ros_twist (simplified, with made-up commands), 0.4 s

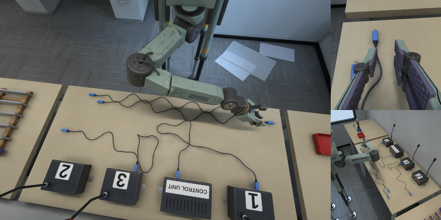R 594 391 821, 7 80 -59, 100 -8 0, 26. Base. Camera 867 -8 1495, -37 -7 -93, -13 99 -2

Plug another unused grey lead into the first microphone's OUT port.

twist: {linear: {x: -0.014, y: 0.001, z: -0.006}, angular: {x: 0.01, y: 0.00, z: 0.11}}
gripper: {position: 0.026}
cmd_vel: {linear: {x: 0.000, y: 0.000}, angular: {z: 0.000}}
